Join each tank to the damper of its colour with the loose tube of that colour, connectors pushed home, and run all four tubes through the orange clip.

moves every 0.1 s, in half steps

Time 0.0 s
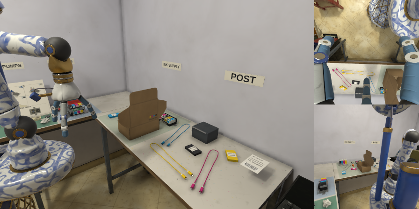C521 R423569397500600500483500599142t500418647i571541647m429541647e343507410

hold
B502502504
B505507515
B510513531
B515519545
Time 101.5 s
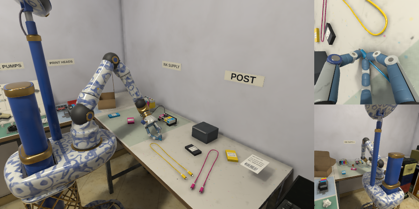C521 R502645493546571446454571553009t500479647i508502644m492502644e435530512

R503444505503502500500
R510436523512508497500
R518444542525512494500m511499495
R523460548536518493500
R522474543546522490500
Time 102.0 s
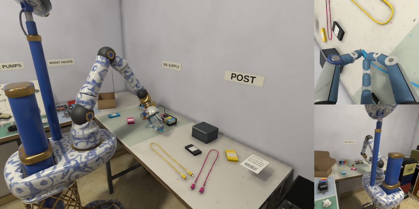C521 R505631501545577455462562569010t500479647i508504645m491504645e432521501

R519482540550526491500i489499494m513498493
R517484536550526491500m515497492
R517488534549526493500
R515488532551528494500
R515488532552528495500
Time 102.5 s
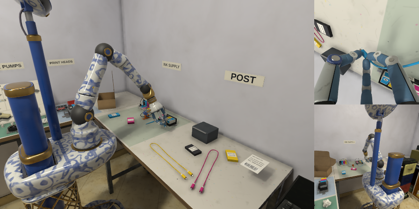C521 R510628512544588483487525596010t500479647i509504645m492504645e432516493

R514488531551528497500
R515488532551528499500
R515490532551528499500
R515490530550526501500
R513490533550526504500
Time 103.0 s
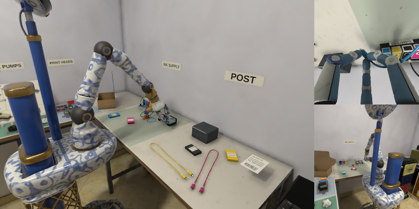C521 R515625521545588513514479597010t500479647i509504645m492504645e434514485

R516490535552526505500
R517492536552526508500
R518490539552524508500
R518490542552522508500
R517490544547520509500
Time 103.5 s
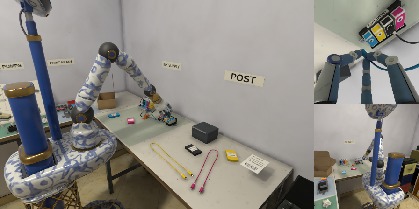C521 R519622532547578541537440571010t500479647i509504645m492504645e445516470

R516492541541516509500
R513506535531510506500
R510518526518504504500
R505516516
hold
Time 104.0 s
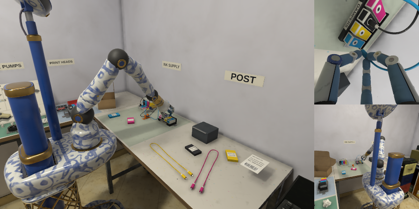C521 R523623540548569553546428552010t500479647i509504645m493504644e455522463

hold
hold
hold
R498512499503500500500
R496522499
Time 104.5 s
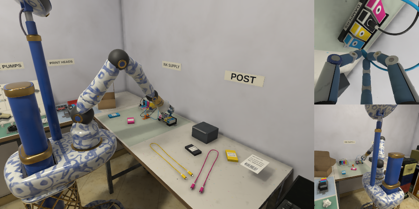C521 R523624540548569554546427551010t500479647i509504645m493504644e457523463

R497524498
R497520500
R500516500
R500512500
R498510499
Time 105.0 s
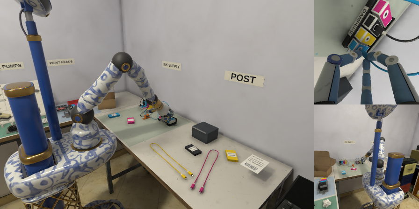C521 R522629540548568555546427551010t500479647i509504645m493504645e460526463

R498510499499500502500
R500510500487500510500
R500506500477500520500
R499502504473500525500i487496494
R500502503472500526500i487495493m513493492
